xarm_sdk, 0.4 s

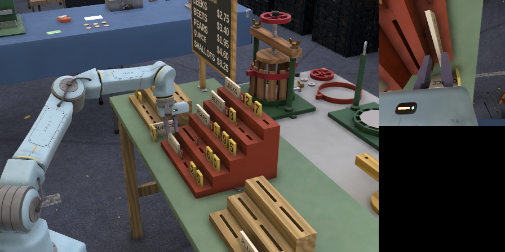R 673 -102 90, -17 -20 -97, -76 65 0, 20. Base. Camera -555 -861 893, 77 42 -48, 47 -88 -3
arm.set_servo_cartesian([673.3, -102.4, 89.9, -179.9, -14.9, -130.4])
arm.set_gripper_position(241)
base.move(0.0, 0.0, 0.0)

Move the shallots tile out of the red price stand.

arm.set_servo_cartesian([672.8, -102.8, 85.8, -179.9, -15.1, -130.3])
base.move(-0.1, -0.1, 0.0)
